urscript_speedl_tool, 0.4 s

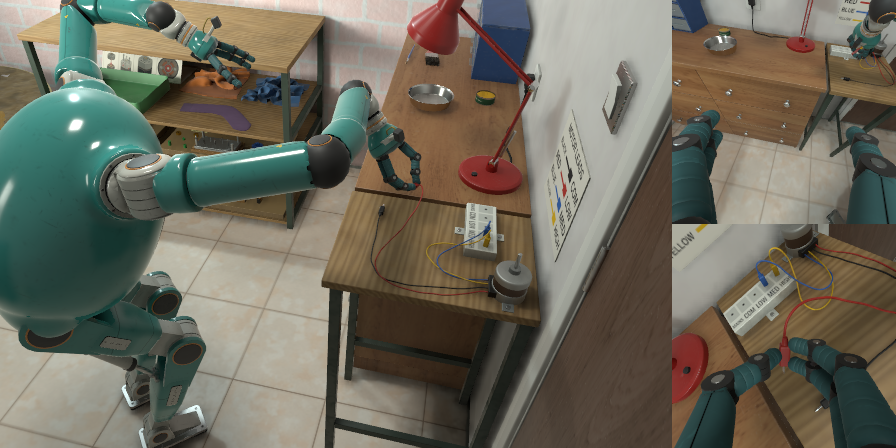R 197 694 992, 59 73 -36, -72 27 -64, 6, tips 0 -11 144, 12 13 146, -12 11 146. L -230 580 1315, 83 55 -7, -7 -3 -100, 126, tips 0 75 145, 12 -74 147, -12 -74 147. Base. Camera 797, 2 64 77, 100 -3 0

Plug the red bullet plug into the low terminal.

speedl(in_tool([0.086, -0.068, 0.098, 0.25, 0.54, -0.41]), a=5) # right
rq_move(255) # right
set_thumb([0.000, 0.000, 0.000]) # right
set_index([0.000, 0.000, 0.000]) # right
set_middle([0.000, 0.000, 0.000]) # right
speedl(in_tool([0.000, 0.000, 0.000, 0.00, 0.00, 0.00]), a=5) # left
rq_move(0) # left
set_thumb([0.000, 0.000, 0.000]) # left
set_index([0.000, 0.000, 0.000]) # left
set_middle([0.000, 0.000, 0.000]) # left
set_base([0.000, 0.000, 0.000])
